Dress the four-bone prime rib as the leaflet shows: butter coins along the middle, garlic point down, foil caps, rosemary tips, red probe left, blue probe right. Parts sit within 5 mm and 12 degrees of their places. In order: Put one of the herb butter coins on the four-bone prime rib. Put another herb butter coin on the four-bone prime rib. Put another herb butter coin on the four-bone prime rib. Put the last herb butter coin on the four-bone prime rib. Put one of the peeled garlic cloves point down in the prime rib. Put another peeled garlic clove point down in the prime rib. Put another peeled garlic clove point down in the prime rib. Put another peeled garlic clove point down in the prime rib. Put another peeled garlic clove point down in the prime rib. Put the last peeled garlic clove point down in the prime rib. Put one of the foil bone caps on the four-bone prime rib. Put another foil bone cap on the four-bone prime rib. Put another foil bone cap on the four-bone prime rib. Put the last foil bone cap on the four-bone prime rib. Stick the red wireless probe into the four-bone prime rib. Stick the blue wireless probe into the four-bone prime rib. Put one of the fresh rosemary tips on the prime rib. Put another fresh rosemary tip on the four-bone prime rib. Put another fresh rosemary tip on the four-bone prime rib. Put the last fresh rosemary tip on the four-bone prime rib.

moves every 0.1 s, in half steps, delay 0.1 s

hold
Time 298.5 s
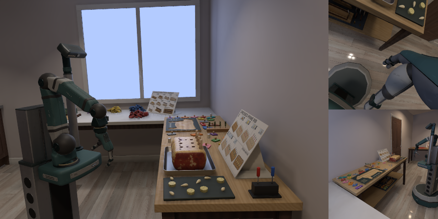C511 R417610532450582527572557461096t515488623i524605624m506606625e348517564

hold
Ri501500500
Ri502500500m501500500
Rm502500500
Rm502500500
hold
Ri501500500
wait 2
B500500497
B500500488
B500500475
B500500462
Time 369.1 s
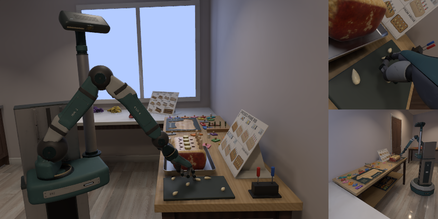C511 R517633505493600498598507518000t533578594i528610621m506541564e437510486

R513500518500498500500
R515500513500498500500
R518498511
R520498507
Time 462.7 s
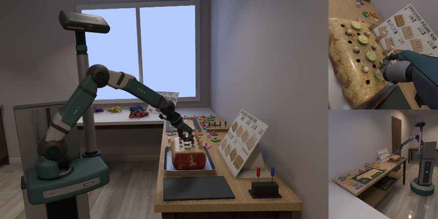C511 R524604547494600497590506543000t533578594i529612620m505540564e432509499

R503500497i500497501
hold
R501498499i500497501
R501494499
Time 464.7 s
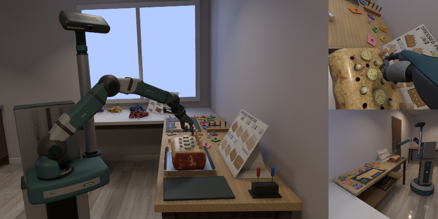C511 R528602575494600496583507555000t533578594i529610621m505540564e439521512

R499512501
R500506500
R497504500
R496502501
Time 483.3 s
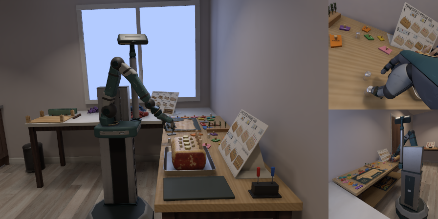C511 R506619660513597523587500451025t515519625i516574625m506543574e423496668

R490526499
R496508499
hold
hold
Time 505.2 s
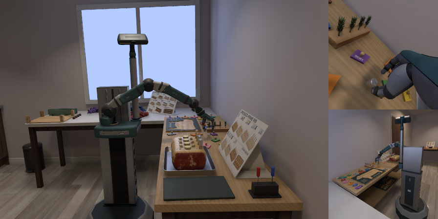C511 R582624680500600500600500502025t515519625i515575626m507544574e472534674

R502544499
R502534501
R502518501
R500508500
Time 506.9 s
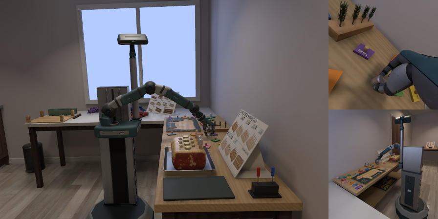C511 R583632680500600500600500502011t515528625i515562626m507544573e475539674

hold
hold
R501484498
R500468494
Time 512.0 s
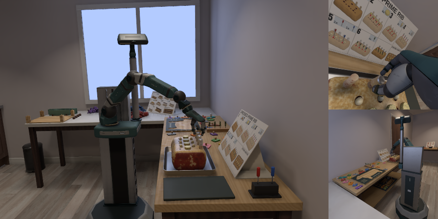C511 R547598579500600500583500445019t515523625i515570625m506544574e451519638

R485462500496496499500
R468456496492494500500
R440458492485488502500
R418464490476482504500
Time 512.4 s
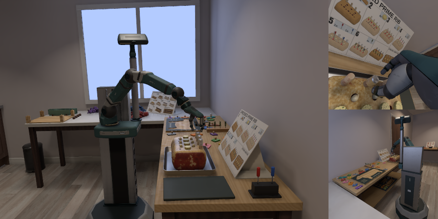C511 R542590578500600496585498448024t515520625i515574626m506544574e444512641

R404468489474482505500
R402470488472482505500
R402476488471484507500
R400482487473486509500
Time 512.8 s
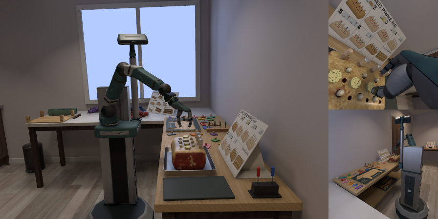C511 R522583575499597475592490461025t515519625i515574626m506544574e428501648

R398490487473486509500
R396496484470488511500
R396500484470490511500
R396502484472492513500
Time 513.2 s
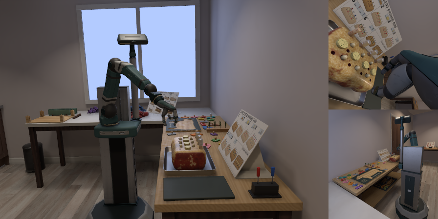C511 R501581572497589454596489473025t515519625i515574626m506544574e415496656

R398504485471492515500
R397504483471494515500
R395502482471496517500
R399502483473498517500
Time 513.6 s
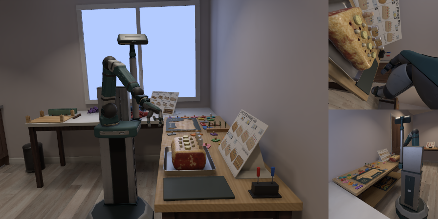C511 R479581568492576436598493480025t515519625i515574626m506544574e406493663

R421502487477498515500
R443502489485500510500
R467502491492502506500
hold
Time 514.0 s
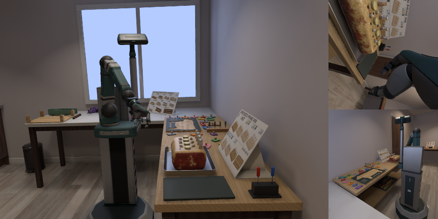C511 R464581566486565425598499482025t515519625i515574626m506544574e402493667

hold
hold
hold
hold
R498500499 B500500503
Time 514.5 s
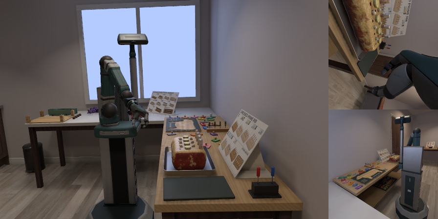C511 R464581565486564425598500481025t515519625i515574626m506544574e402493667

B500500507
B500500509
B499500506
B495500502
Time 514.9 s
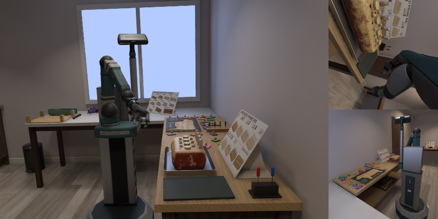C511 R466581567487564425599500483025t515519625i515574626m506544574e403493667

B487500500
B478500500
R501498504 B470500500
B462500500
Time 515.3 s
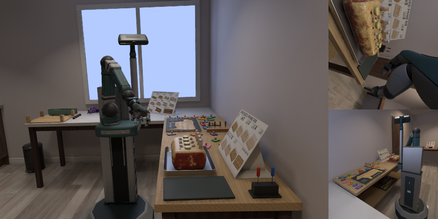C511 R466581575487564425599500483025t515519625i515574626m506544574e403493676

B455500500
B448500500
B442500500
B438500501
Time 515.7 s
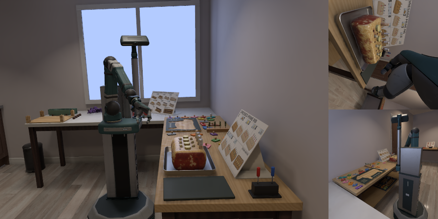C511 R467581597487564425599500483025t515519625i515574626m506544574e404493698

B434500501
B431500500
B430500500
B430500501
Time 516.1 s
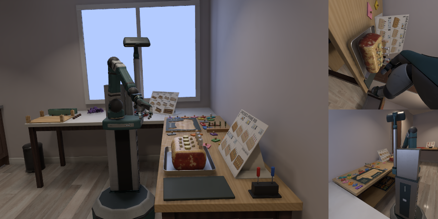C511 R468581627487564424599500483025t515519625i515574626m506544574e405493727

B430500501
B432500500
B435500500
B439500500
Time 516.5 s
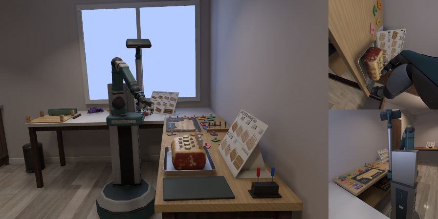C511 R469581656487564424599500483025t515519625i515574626m506544574e405493757

B443500500
B449500501
B457500501
B464500500
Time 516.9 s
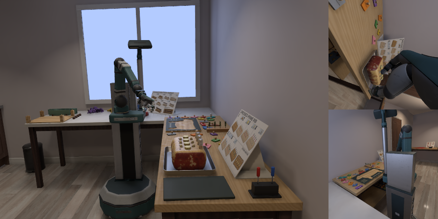C511 R469581679488564424599500484025t515519625i515574626m506544574e406493779

B472500500
B480500500
B489500500
B497500501
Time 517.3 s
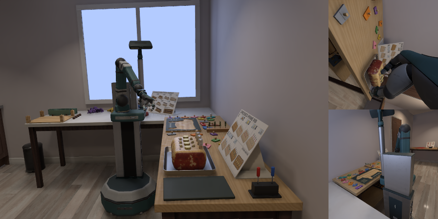C511 R470581688487564424599500484025t515519625i515574626m506544574e406493788

B501500506
B501500514
B500500524
R501498503 B500500532
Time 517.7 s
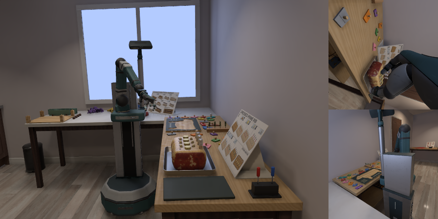C511 R474581690490564424599500487025t515519625i515574626m506544574e407493788

B500500539
B500500545
B500500552
R502500501 B500500559
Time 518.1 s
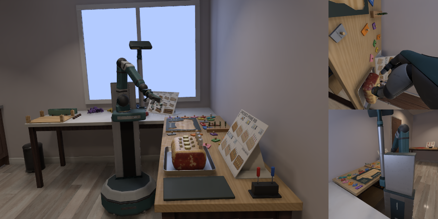C511 R489581701501564423600500501025t515519625i515574626m506544574e410493789

B500500565
B500500569
R499500502500500500500 B500500573
B500500577
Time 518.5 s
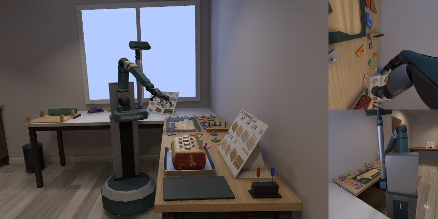C511 R510581721516564425598500521025t515519625i515574626m506544574e413493790

B500500580
B500500582
B500500583
R501500502 B500500584
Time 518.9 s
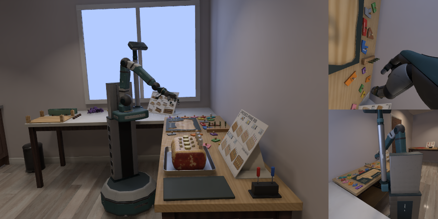C511 R527581749534564432590500544025t515519625i515574626m506544574e417493793

B500500584
B500500582
B500500580
B500500577
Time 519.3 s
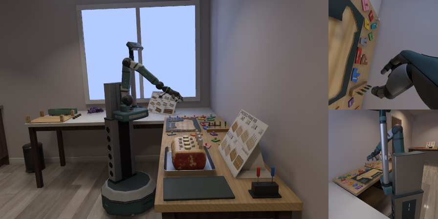C511 R538581782550564442576500565025t515519625i515574626m506544574e421493797

B500500573
B500500569
B500500564
R500500498 B500500558
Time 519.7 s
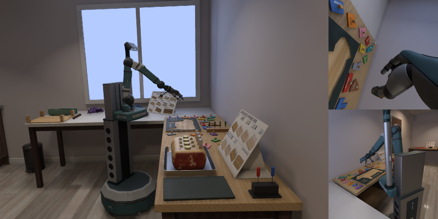C511 R541581811561564454561500580025t515519625i515574626m506544574e422493801

B500500552
B500500545
B500500538
B500500530
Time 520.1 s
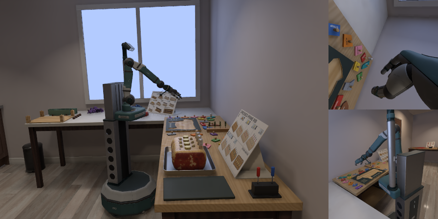C511 R539581830567564463549500587025t515519625i515574626m506544574e423493804

B500500522
R500500498 B500500514
hold
hold
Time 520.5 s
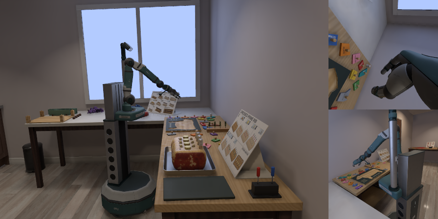C511 R538581836568564466545500589025t515519625i515574626m506544574e423493805

hold
R522500508 B500500500
R548502515
R572510523
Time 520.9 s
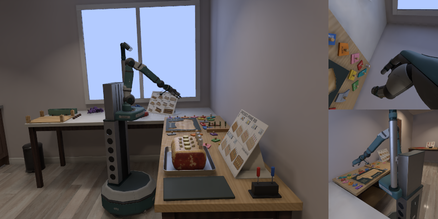C511 R543581837568564466545500589025t515519625i515574626m506544574e428493806

R588514529
R592522531
R592530531
R590536531
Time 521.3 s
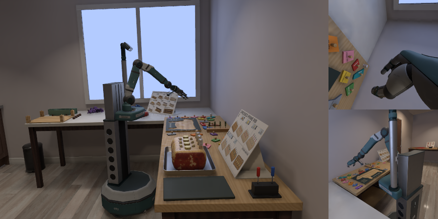C511 R562586843568565465545500589025t515519625i515574626m506544574e447498812

R588542531
R586546531
R586548531
R584548531
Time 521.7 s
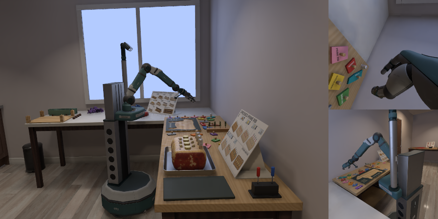C511 R581596849568565465545500589025t515519625i515574626m506544574e465509818

R584548531
R584546533
R584546533
R586548531
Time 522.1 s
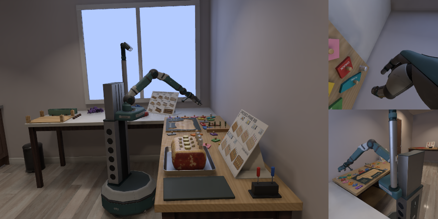C511 R600606856568565466545500589025t515519625i515574626m506544574e481524823

R586548531
R586548531
R582544531
R564536525
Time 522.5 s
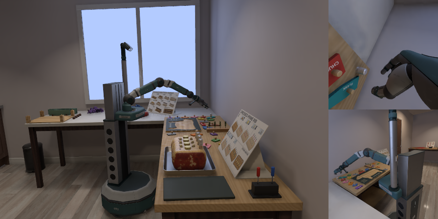C511 R618616862568565466545500589025t515519625i515574626m506544574e493548827

R544526517
R522512510
hold
hold
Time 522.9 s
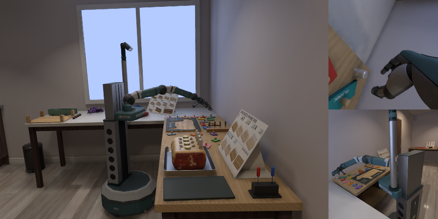C511 R624620864568565466545500589025t515519625i515574626m506544574e497560829

hold
R500512502
R498524500
R498534500
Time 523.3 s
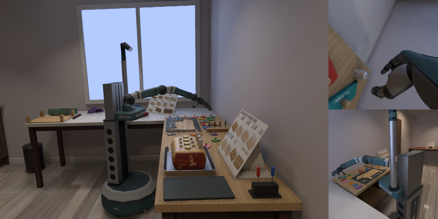C511 R624622864568564466545500589025t515519625i515574626m506544574e497561829

R500538500
R500540500
R500538500
R500528500
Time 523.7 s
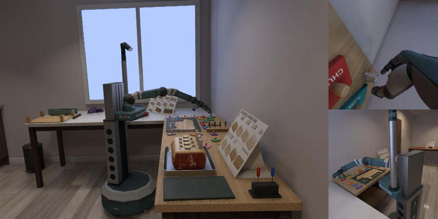C511 R624631864568565466545500589025t515519625i515574626m506544574e498566829

R500514500
R498506500
hold
R500500500
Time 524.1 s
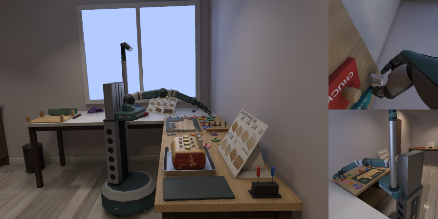C511 R624633864568564466545500589025t515519625i515574626m506544574e498567829

Rt500507500i500495500
hold
Rt500507500i500495500
Rt500506500i500495500
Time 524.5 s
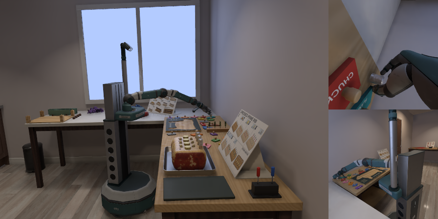C511 R624633864568564466545500589016t515525625i516570626m506544574e498568829

Rt500505500i500495500
Rt500505500i500495500
Rt500505500i500494500
Rt500502499i500498499
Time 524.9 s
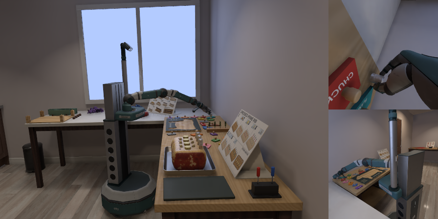C511 R624633864568564466545500589010t515530625i516565626m506544574e498568829

Rt500503499i500497499m500500498
Rm500500497
hold
Rm500500498
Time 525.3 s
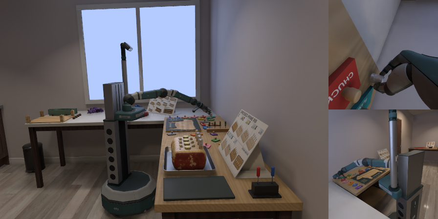C511 R624633864568564466545500589010t515530625i516565626m506544571e498568829

hold
R500498500
R500484500
R496468500
R488450506500498500500
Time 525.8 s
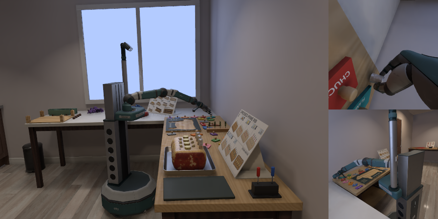C511 R624630864568564466545500589010t515530625i516565626m506544571e498565829

R478432512
R464420516500496500500
R452412519500494500500
R444412519
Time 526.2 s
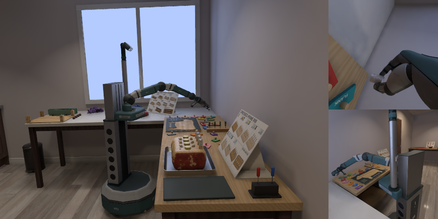C511 R617613868570564468542499591010t515530625i516565626m506544571e492546830

R438414515500496502500
R432420509498496502500
R426422507498494502500
R420428503500496502500
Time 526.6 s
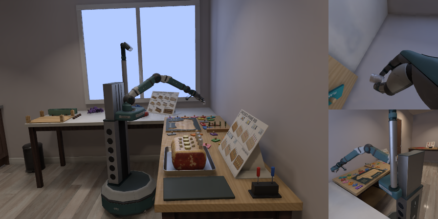C511 R602596871571564470538500592010t515530625i516565626m506544571e480526828

R416434499500496502500
R412440495500496502500
R410446491500496502500
R406452487500496502500
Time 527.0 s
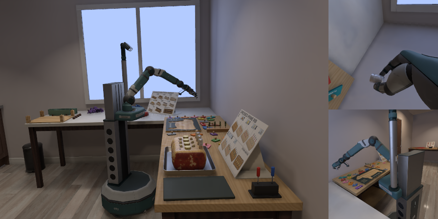C511 R583582870572564473535500594010t515530625i516565626m506544571e464509824

R408458487500496502500
R426468489
R450480491500498502500
R476492494
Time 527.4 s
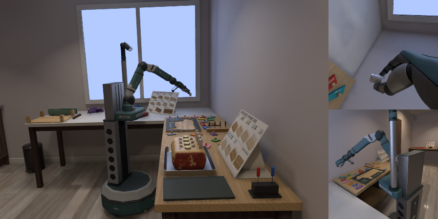C511 R567575868573564475533500594010t515530625i516565626m506544571e450501819

hold
hold
hold
hold
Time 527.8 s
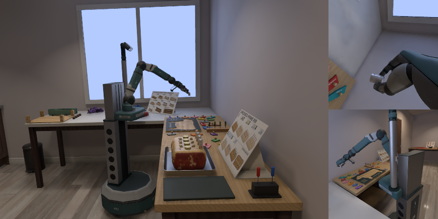C511 R566575867572564475533500594010t515530625i516565626m506544571e449500818

B500500496
B500500489
B500500480
B500500472
R500500498 B500500465
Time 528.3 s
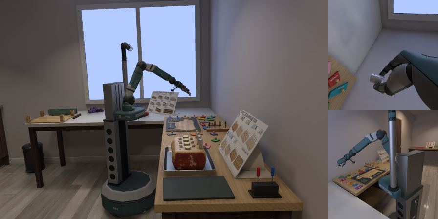C511 R569575861571564472537500593010t515530625i516565626m506544571e450500816

B500500458
R500500498 B500500451
B500500444
R500498498 B500500438
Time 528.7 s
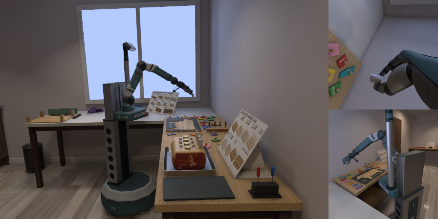C511 R574575838567564463549500587010t515530625i516565626m506544571e451500809

R500498498 B500500433
B500500429
R499500498 B500500425
B500500421
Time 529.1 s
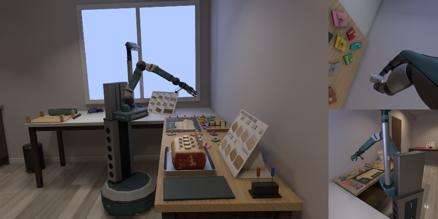C511 R577575802558564450566500575010t515530625i516565626m506544571e450500799

R499500498500500500500 B500500419
B500500417
B500500416
B500500416
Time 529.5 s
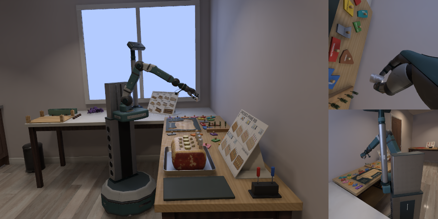C511 R570575760544564437582500557010t515530625i516565626m506544571e446500788

B500500417
B500500418
B500500421
B500500424
